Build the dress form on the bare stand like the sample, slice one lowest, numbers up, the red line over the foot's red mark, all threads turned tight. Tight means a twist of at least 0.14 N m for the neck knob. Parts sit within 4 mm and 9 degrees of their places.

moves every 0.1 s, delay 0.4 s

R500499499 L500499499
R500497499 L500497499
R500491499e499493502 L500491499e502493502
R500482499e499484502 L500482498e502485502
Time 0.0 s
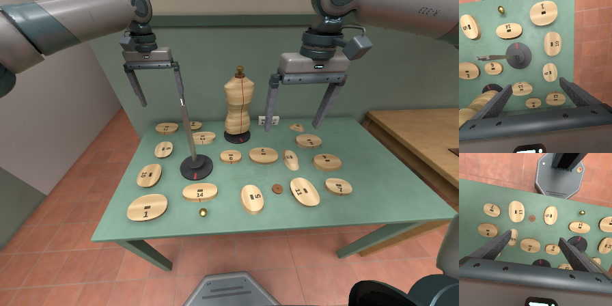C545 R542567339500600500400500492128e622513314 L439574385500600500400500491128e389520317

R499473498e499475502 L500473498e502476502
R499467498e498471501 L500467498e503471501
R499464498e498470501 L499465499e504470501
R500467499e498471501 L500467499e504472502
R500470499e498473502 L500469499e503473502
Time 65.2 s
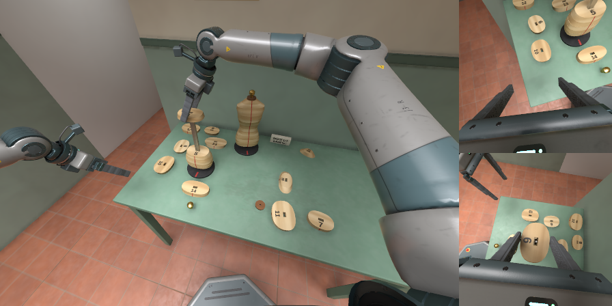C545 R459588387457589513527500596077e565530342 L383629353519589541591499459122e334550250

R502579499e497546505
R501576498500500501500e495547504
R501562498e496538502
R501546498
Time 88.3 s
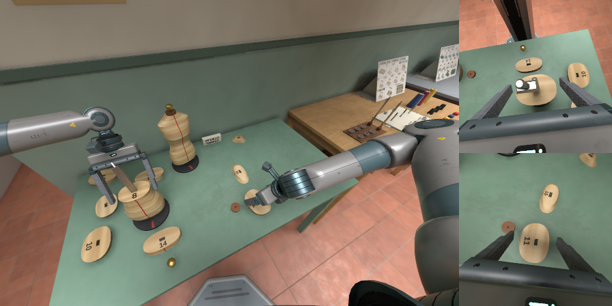C545 R529654337475589538583500556115e625565321 L416626321519589459409500459128e348552285

L472478505500465500500
L473487500500460500500
L474492499500458500500
L474495499500457500500
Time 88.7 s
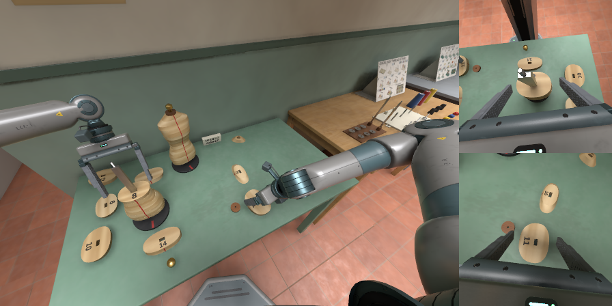C545 R529654337475589538583500556115e625565321 L410616325524590463416500446128e345548281

L474497498500457500500
L474499498500458500500
L473500498500458500475
L473502499500458499500
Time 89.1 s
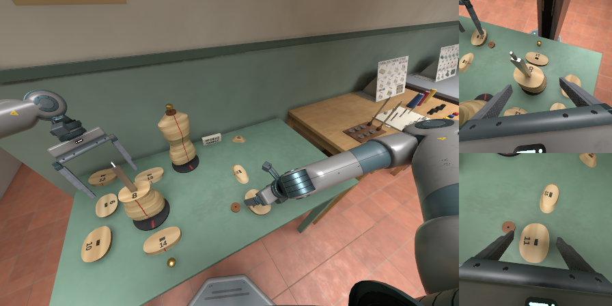C545 R529654337475589538583500556115e626565321 L402612326539589477449500414128e338549265

L472504500500458499500
L472507501500458500500
L472509501500458500500
L473512502500457500500
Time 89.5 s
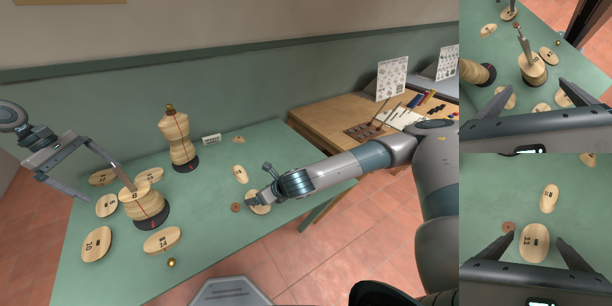C545 R529654337475589538583500556115e626565321 L393613326545589498496500400103e333552247

L474515503501457500500
L476517504501457500500e500508470
L478520505501458500500e501507477
L480522506500458500500e501507485
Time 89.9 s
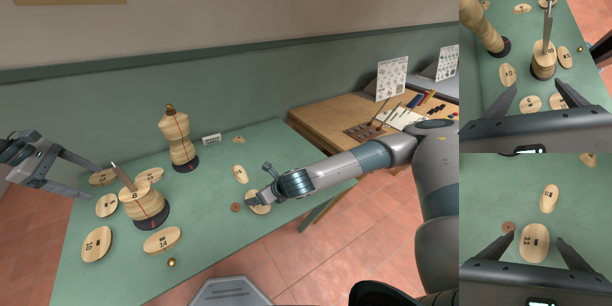C545 R529654337475589538583500556115e626565321 L383616327541589519543499409103e332554232

L481523507500458500500e500504492
L483524507500457500500
L484525506500457500500
L486525506501457501500
